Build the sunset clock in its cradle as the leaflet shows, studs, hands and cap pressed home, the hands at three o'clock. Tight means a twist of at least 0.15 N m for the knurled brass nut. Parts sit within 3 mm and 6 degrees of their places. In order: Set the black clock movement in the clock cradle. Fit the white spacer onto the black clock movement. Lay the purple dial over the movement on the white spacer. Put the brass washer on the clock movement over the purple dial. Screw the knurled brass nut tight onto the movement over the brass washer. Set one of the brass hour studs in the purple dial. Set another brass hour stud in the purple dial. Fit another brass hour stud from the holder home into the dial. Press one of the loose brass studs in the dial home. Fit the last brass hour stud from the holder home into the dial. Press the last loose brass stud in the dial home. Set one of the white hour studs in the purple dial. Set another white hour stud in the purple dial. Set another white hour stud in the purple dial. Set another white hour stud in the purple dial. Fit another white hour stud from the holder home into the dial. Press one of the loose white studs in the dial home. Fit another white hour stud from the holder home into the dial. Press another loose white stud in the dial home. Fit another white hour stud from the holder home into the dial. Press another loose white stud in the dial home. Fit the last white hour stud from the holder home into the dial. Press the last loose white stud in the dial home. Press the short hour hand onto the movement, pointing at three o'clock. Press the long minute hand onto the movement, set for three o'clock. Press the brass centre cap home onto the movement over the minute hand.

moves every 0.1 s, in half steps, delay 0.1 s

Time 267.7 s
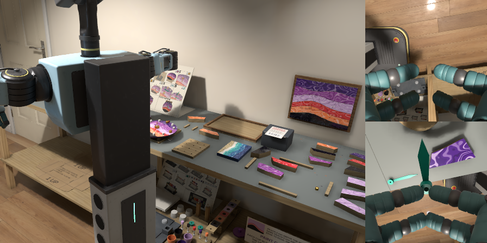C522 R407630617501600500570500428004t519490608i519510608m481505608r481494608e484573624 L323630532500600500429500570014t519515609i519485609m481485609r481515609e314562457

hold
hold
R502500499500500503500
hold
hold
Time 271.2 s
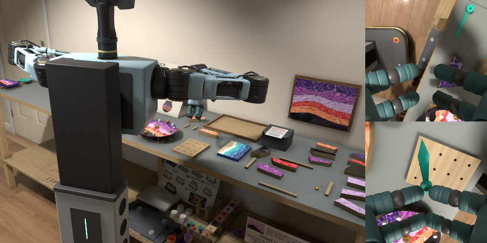C522 R524630570500600500471500404004t519490608i519510608m481505608r481494608e567574507 L412630605500600500529500596014t519515609i519485609m481485609r481515609e341562578

B501496448
B500497459
B500498470
Ri500493495 B500499483
hold
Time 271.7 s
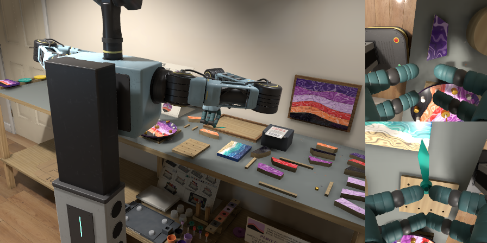C522 R535630557500600500457500410004t519490609i519510608m481505608r481494608e569574488 L429630607500600500543500590014t519515609i519485609m481485609r481515609e355562590

hold
hold
hold
hold
R480502510501502502500
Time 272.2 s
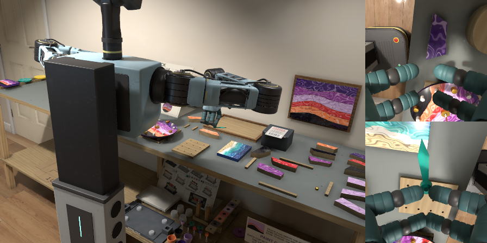C522 R535630557500600500457500410004t519490609i519510608m481505608r481494608e569574488 L429630607500600500543500591014t519515609i519485609m481485609r481515609e355562590

R460506527
R432510546502504503500
R413514561504506505500
R399516569505508506500
R395516573505508509500
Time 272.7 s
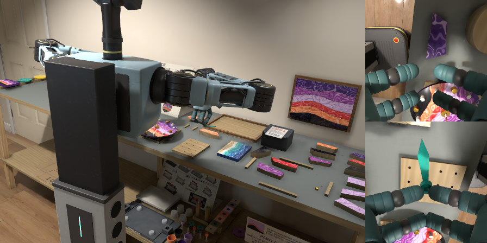C522 R521633568497600502454500411004t519490609i519510608m481505608r481494608e565578504 L429630607500600500543500591014t519515609i519485609m481485609r481515609e355562590

R393514574505508509500
R393514574506508508500
R392516573506508508500e439514594
R392516573506508508500
R393516574506508508500
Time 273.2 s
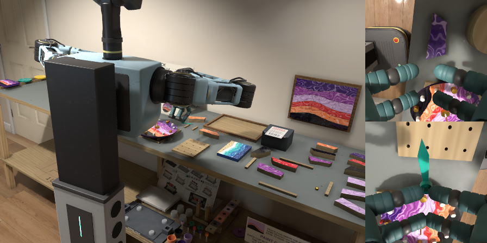C522 R497636585492600504449499414004t519490609i519510608m481505608r481494608e553582526 L429630607500600500543500591014t519515609i519485609m481485609r481515609e355562590

R393516574506508508500
R396516572506508508500
R401516568508506507500
R418512557507506505500
R437508542507504505500
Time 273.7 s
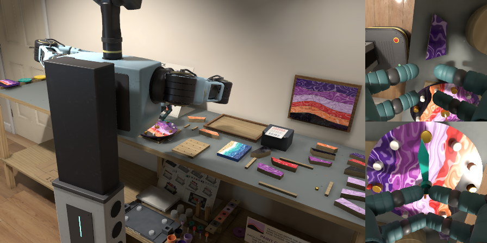C522 R474640601487599508444499417004t519490609i519510608m481505608r481494608e534585541 L428630607500600500543500591014t519515609i519485609m481485609r481515609e355562590

R466504524
hold
R498500501
hold
hold
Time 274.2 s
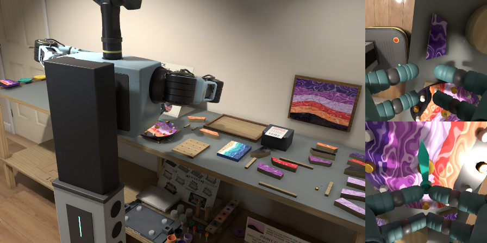C522 R470641604486599510444500417004t519490609i519510608m481505608r481494608e530585543 L429630607500600500543500591014t519515609i519485609m481485609r481515609e355562590

hold
hold
R503498495
R506500495
hold
hold
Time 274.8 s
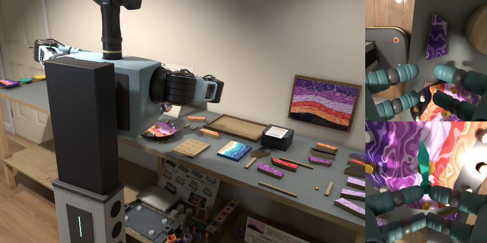C522 R470641604486598510444500417004t519490609i519510608m481505608r481494608e531585543 L429630607500600500543500591014t519515609i519485609m481485609r481515609e355562590

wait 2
R502502496500504500500
R505506496500510500500
R505510496500512500500
R505512496500512500500
R503512498
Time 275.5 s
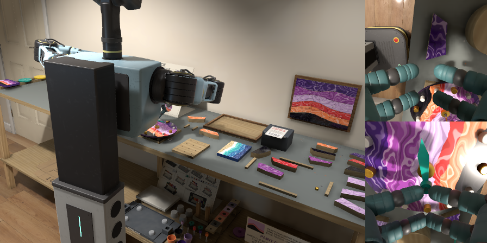C522 R471642604487599510439500421004t519490609i519510608m481505608r481494608e531586542 L428630607500600500543500591014t519515609i519485609m481485609r481515609e355562590

R503512498
R500512497
R500512497
R500512497
R500510497
